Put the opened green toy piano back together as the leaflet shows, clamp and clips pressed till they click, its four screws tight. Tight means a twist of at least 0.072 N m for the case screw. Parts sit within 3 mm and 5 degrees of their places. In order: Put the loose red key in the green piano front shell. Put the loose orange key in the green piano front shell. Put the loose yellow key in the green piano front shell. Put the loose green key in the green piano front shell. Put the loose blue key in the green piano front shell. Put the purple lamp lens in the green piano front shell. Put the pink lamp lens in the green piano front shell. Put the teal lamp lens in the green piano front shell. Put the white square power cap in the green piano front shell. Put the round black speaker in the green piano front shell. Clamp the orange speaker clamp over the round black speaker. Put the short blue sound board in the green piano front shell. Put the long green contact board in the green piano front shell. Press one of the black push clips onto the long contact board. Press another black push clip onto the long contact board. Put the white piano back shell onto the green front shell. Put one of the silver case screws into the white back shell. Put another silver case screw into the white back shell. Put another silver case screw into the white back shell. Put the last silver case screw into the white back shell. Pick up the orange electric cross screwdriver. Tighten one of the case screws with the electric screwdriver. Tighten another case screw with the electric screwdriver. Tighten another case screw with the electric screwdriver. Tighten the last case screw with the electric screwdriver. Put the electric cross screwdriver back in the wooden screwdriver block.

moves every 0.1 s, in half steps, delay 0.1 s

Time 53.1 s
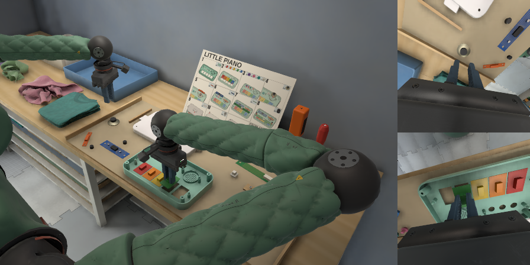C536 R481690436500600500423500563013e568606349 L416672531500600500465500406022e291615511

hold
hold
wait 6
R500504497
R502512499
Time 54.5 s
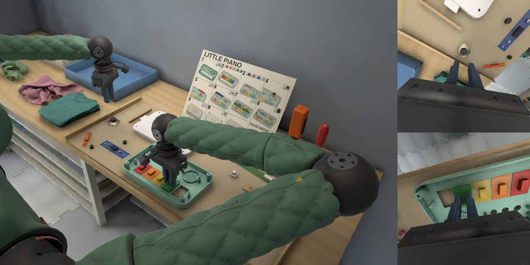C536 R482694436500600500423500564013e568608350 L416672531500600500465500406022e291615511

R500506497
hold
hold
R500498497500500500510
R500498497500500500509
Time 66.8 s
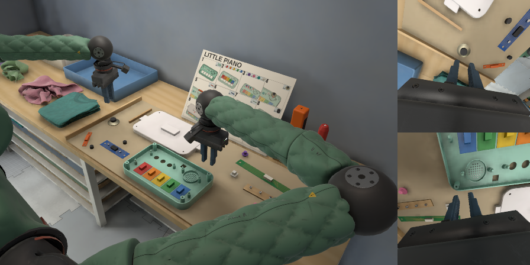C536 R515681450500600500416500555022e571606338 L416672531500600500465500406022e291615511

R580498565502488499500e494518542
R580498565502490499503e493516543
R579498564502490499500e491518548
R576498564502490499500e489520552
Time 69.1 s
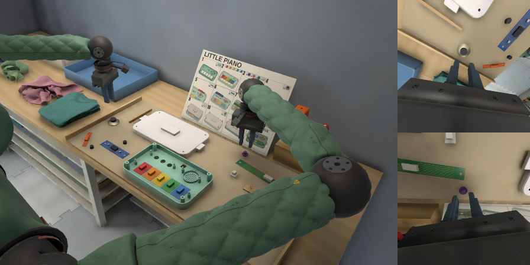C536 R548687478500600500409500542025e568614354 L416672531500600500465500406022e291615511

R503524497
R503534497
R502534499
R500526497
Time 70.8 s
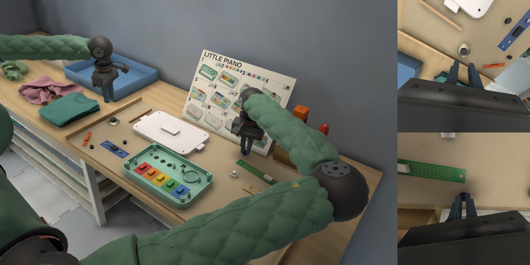C536 R548694478500600500409500541010e569618354 L416672531500600500465500406022e291615511

R485428497500496500500e491472511
R459434496500484500500
R430454492500474500500
R410476491500466500500
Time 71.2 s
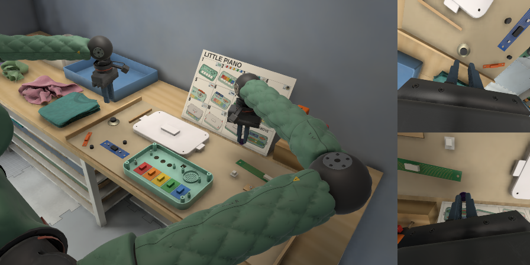C536 R542681477500600500406500533010e568611354 L416672531500600500465500406022e291615511

R401492490500464500500e488496532
R399498490500462500500
R399498490500462500500
R397498488500462503500
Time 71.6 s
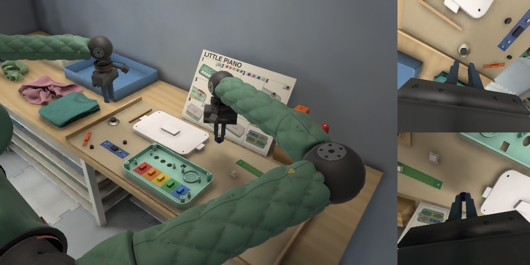C536 R520680476501600500400501506010e566609358 L416672531500600500465500406022e291615511

R396496490500462503500e481502545
R399496490500462500500e480498547
R399498490500462500500e476502552
R396498490500462500500e476506552
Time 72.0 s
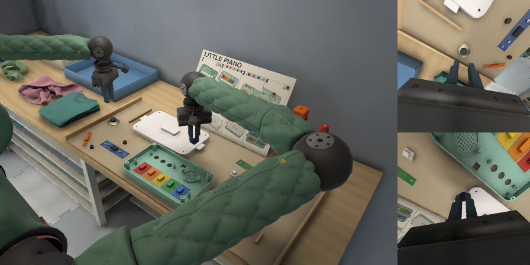C536 R498680474500600500402500478010e563608365 L416672531500600500465500406022e291615511

R396498490500462500500e473506555
R397500488501462502500e472508556
R404506490500466503500e470512557
R427528492498474501500e477520549
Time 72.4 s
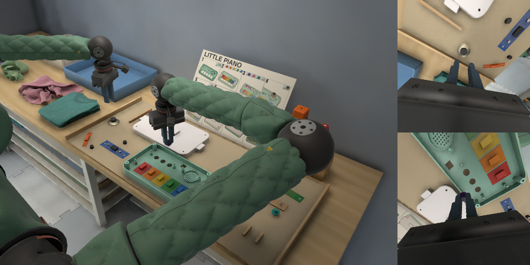C536 R476680472500600500413500451010e557607375 L416672531500600500465500406022e291615511

R452546494500482500500
R476546494
R495532497
R500516497
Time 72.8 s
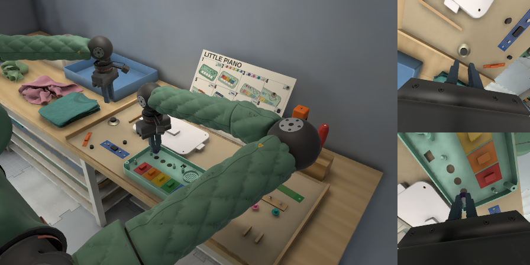C536 R467689471500600500419500442010e554611382 L416672531500600500465500406022e291615511

hold
R499496498500498500500
hold
hold
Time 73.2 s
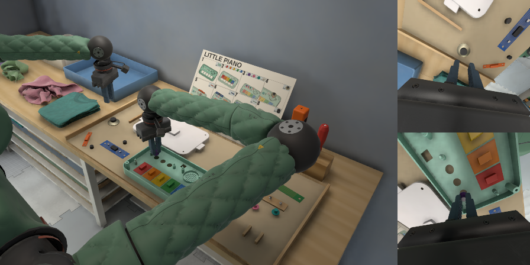C536 R467690472500600500419500441010e554613383 L416672531500600500465500406022e291615511

hold
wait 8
R500504497
R500512497
R500516497
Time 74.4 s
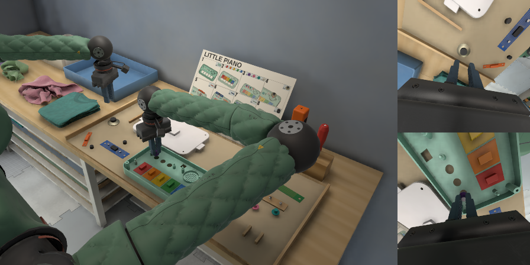C536 R467691471500600500419500441010e554613383 L416672531500600500465500406022e291615511

R500514497
R500512497
R500512497
hold
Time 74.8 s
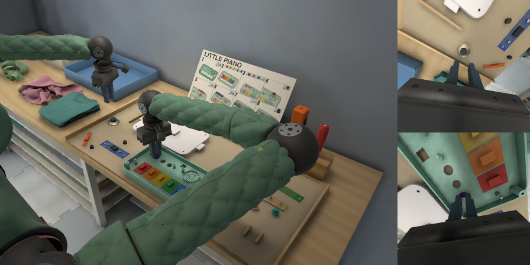C536 R467695472500600500419500441010e554615384 L416672531500600500465500406022e291615511

hold
hold
R500500497501500502510
hold
hold
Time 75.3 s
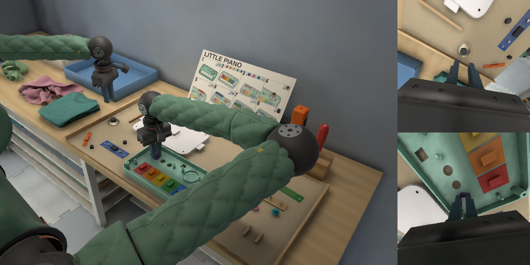C536 R467696471499600500419500441010e555616383 L416672531500600500465500406022e291615511

hold
hold
hold
R500496497
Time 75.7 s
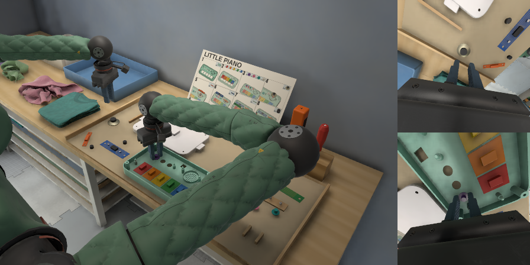C536 R467696471499600500419499441020e555616383 L416672531500600500465500406022e291615511

hold
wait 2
R500482497
R500464497
R508444493e498472494
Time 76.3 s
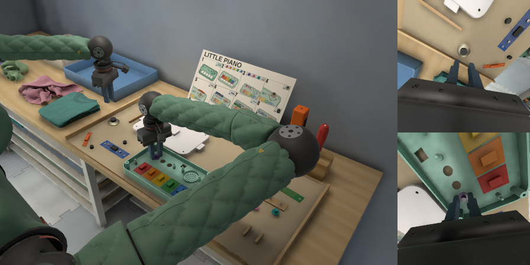C536 R467695471499600500419499441020e555616383 L416672531500600500465500406022e291615511

R518434484
R542444469
R563466454
R578482443e538500425
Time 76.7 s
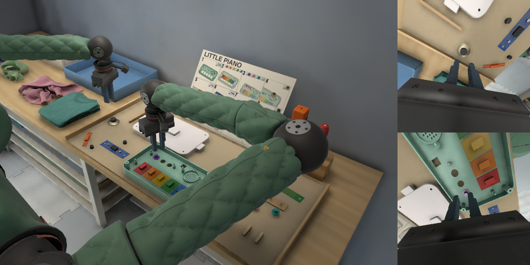C536 R472683468499600500419500441020e557609376 L416672531500600500465500406022e291614511

R585492440
R587496438
R584498438e535514415
R587498435e531510410
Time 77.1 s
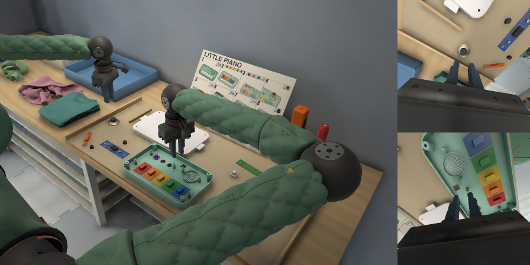C536 R489681456499600500419500441020e566610357 L416672531500600500465500406022e291615511

R588498437500500497503e526512411
R587498438e525518410
R587498438e521516408
R587498438e517516409
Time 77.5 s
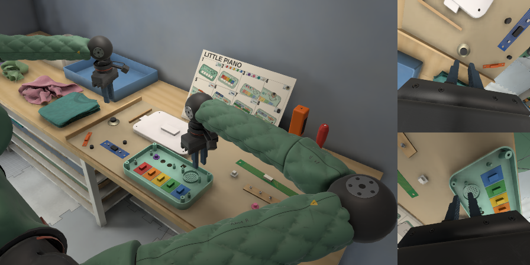C536 R508681443500600501419500441024e573612336 L416672531500600500465500406022e291615511

R585498437e512518413
R587496435e509518410
R584496438e505518417
R585498440e502520419
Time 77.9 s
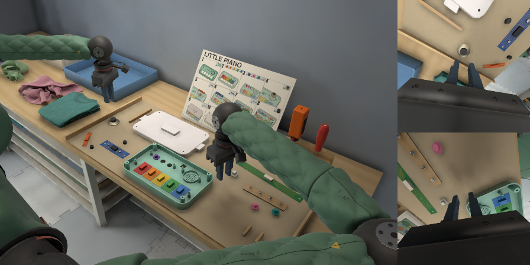C536 R526681430500600501419500441023e576615314 L416672531500600500465500406022e291615511

R582500442e498518428
R570508450
R554516459
R532524475
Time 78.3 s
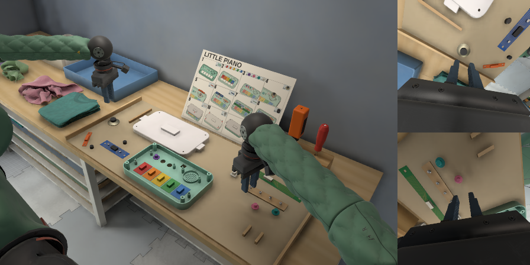C536 R544682418500600501419500441023e575618296 L416672531500600500465500406022e291615511

R514524488
hold
R499502498
R499498498
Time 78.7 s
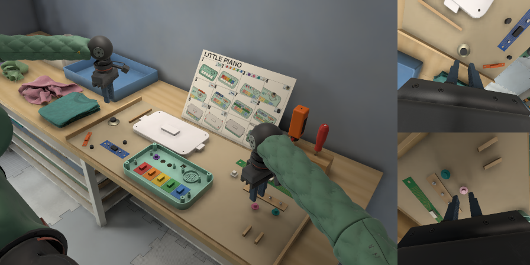C536 R548687415500600500419500441023e575621292 L416672531500600500465500406022e291615511

hold
hold
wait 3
R500510497
R500524497
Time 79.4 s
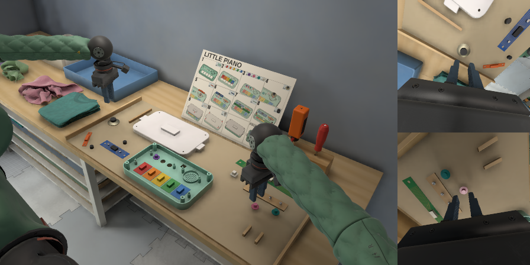C536 R548687415500600500419500441023e575621292 L416672531500600500465500406022e291615511

R500534497
R502534499e504510510
R500528497
R500518497
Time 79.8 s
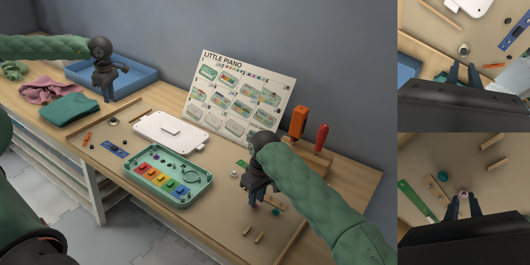C536 R548694415500600500419500441023e576624292 L416672531500600500465500406022e291615511

R500510497
hold
hold
R499496498500502500477
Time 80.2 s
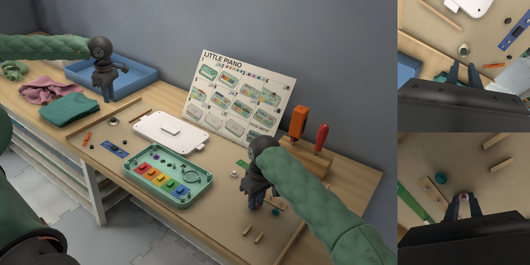C536 R548697415500600500419500441023e576625292 L416672531500600500465500406022e291615511

hold
hold
R500498497
hold
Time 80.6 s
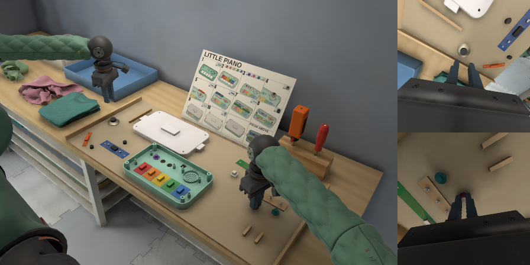C536 R548696415500600500418500442011e576625293 L416672531500600500465500406022e291615511

hold
R500482497
R499466498
R497444500
R490432504e497472515
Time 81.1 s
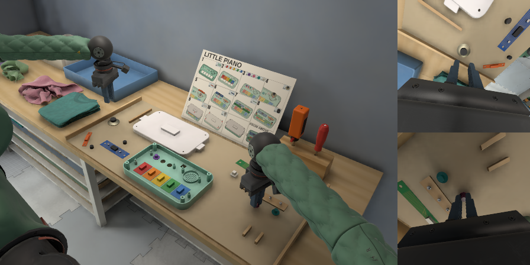C536 R548693415500600500419500442010e576624292 L416672531500600500465500406022e291615511

R470436518
R449448533
R430472547
R419490554e503484590
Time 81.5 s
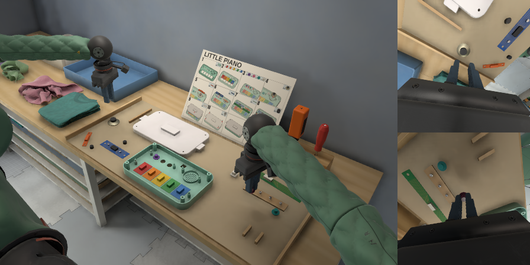C536 R542680419500600500419501442010e575618297 L416672530500600500465500406022e291615511

R414498556e500482598
R412498557e497486600
R414498556e493490602
R414498556e488490603
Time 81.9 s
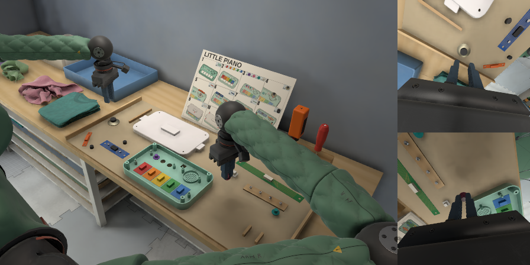C536 R524680431501600500418500442010e575613317 L416672531500600500465500406022e291615511

R412498557e484492607
R412498557e479494608
R412498557e477494605
R412496557e471494607
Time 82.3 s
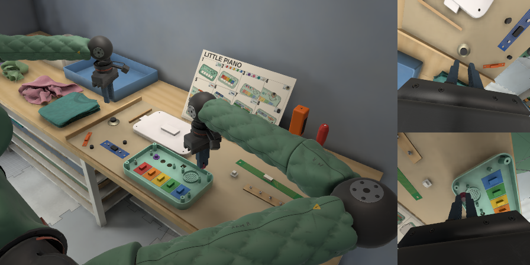C536 R505680444500600500419500442010e572610338 L416672531500600500465500406022e291615511

R412496557e467496605
R414498556e461500605
R416502556e460506601
R423508551e459510593
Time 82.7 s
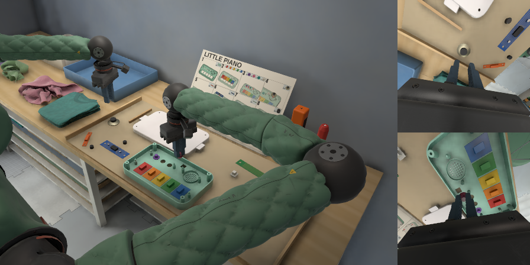C536 R487680457500600500419500442010e565608360 L416672531500600500465500406022e291615511

R442528537e469518571
R465546520e482526547
R485544507
R497530500
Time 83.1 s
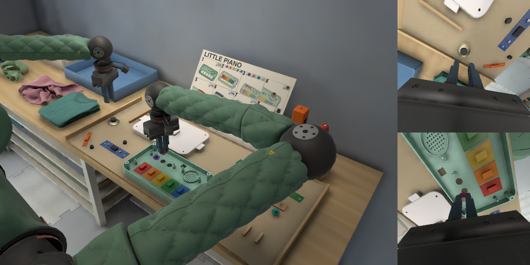C536 R474686466500600500418500442010e558610374 L416672531500600500465500406022e291615511

R500514497
hold
hold
hold
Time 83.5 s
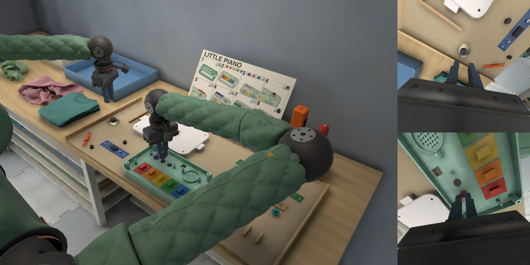C536 R473691466500600500419500442010e558613376 L416672531500600500465500406022e291615511

hold
hold
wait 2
R500504497
R500510497500498500500
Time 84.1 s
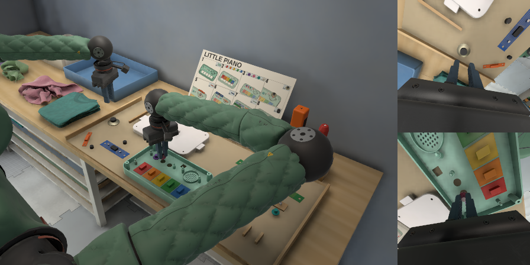C536 R473691466500600500419500442010e558613376 L416672531500600500465500406022e291615511

R500514497
R502514499
R502514499
R500510497
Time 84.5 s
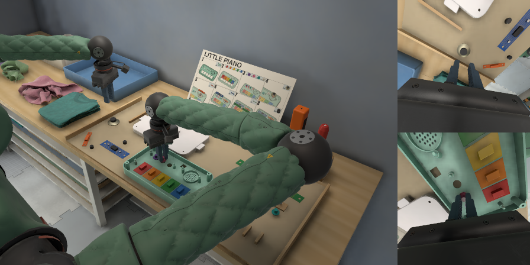C536 R473694466500600500419500441010e558615376 L416672531500600500465500406022e291615511

R499504498
R499500498
hold
hold
R500498497501500502510
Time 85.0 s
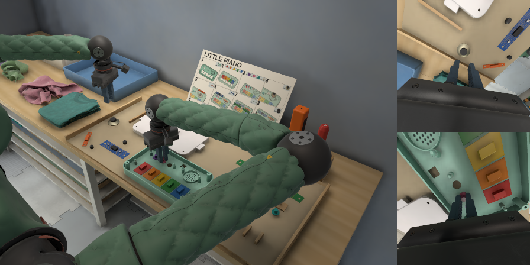C536 R473695466500600500419500441010e558616377 L416672531500600500465500406022e291615511

hold
R500498497500500500500
hold
hold
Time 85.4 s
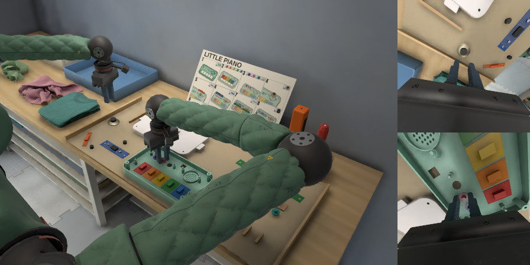C536 R473696466500600500419500441020e559616376 L416672531500600500465500406022e291615511

hold
R500482497
R502462496
R511442491500502500500e501474489
R524434482e508466472
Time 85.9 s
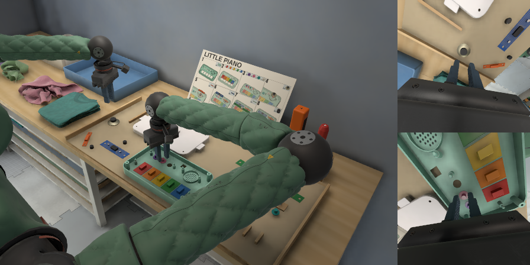C536 R474692466500600500419500441020e559614376 L416672531500600500465500406022e291615511

R548446467500504500500
R573468450500506500500
R589486441500508500500
R595494439500508500500e538510406
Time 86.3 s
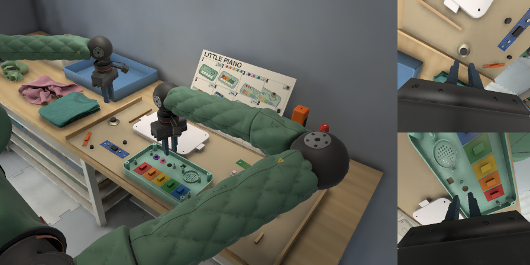C536 R483682460500600500417500444020e563609364 L416672531500600500465500406022e291615511

R592498439500508500500e532510409
R591498440500508500500e528512410
R595498439500508500500e527516403
R592498439499508498503e522516407
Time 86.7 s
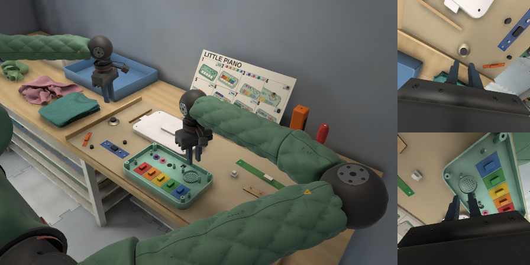C536 R503681447499600501414500449020e571610341 L416672531500600500465500406022e291615511

R595496439499508498500e518518408
R591496440500508500500e512516413
R595498439500508500500e509518410
R592498439500508500500e505516417
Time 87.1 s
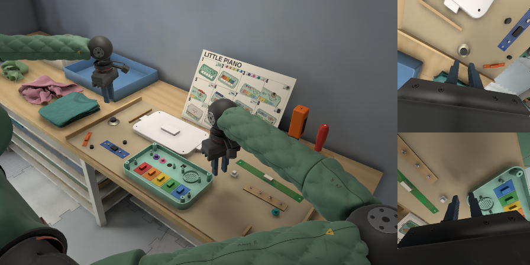C536 R524681434500600500411500454023e575613319 L416672531500600500465500406022e291615511

R594498437499508498500
R591498440499508498500
R594498440500508500500
R591500440500508500500e494514431
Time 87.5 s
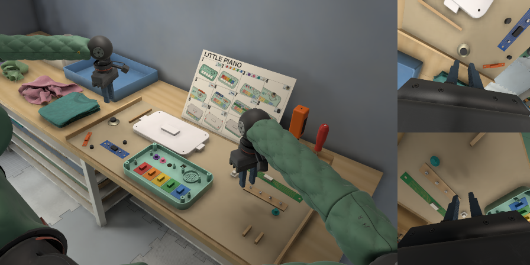C536 R544681422500600500409500460023e576617300 L416672531500600500465500406022e291615511

R579506448500506500500
R563514459500504500500
R539522474499504498500
R514524488
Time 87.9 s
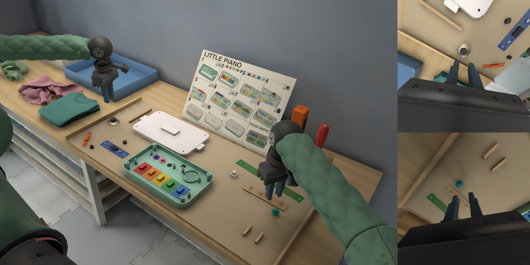C536 R561683411499600500407499464023e574621285 L416672530500600500465500406022e291615511

R502516496
hold
hold
hold
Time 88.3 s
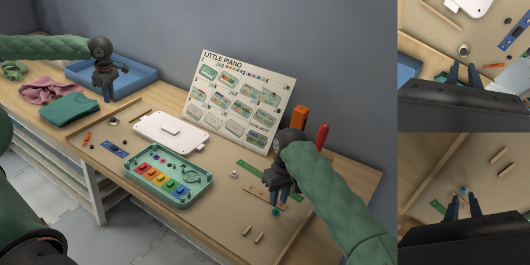C536 R563687409500600500406500465023e574622284 L416672531500600500465500406022e291615511

hold
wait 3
R500510497
R500524497
R500534497
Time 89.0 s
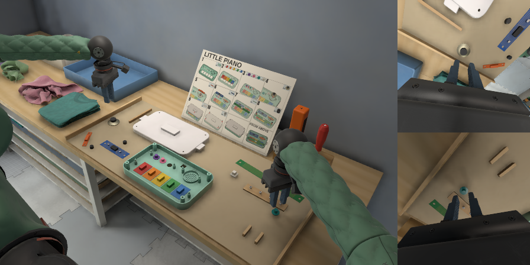C536 R563689409500600500406500465023e574623284 L416672531500600500465500406022e291615511

R499536498
R499528498e504506510
R500518497
R499506498
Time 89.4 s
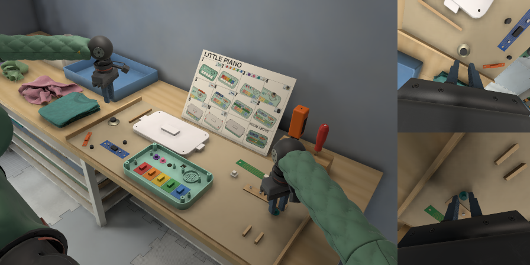C536 R563696409500600500406500465023e575625285 L416672531500600500465500406022e291615511

R499502498
hold
R500498497502500499477
hold
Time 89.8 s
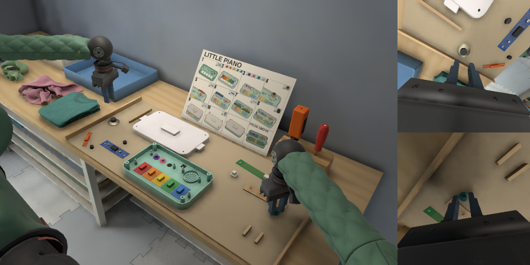C536 R563697409500600500406500465023e575625285 L416672531500600500465500406022e291615511

hold
hold
hold
hold
R499480498
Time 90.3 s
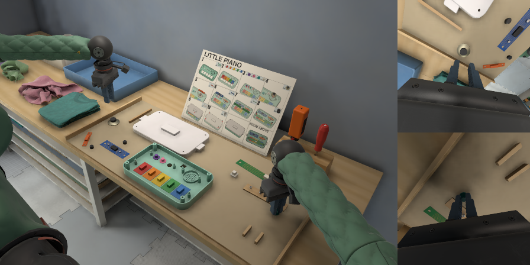C536 R563697409500600500406500465010e575625284 L416672531500600500465500406022e291615511

R499462498
R494440500
R487428506e500476516
R463436521e503472537
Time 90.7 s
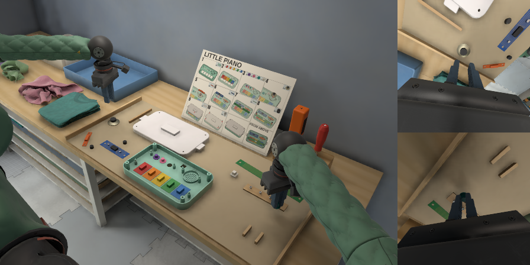C536 R562687410500600500406501465010e574623284 L416672531500600500465500406022e291615511

R439454537e506472556
R418476549e509480574
R410490554e508484586
R405498555e506486593
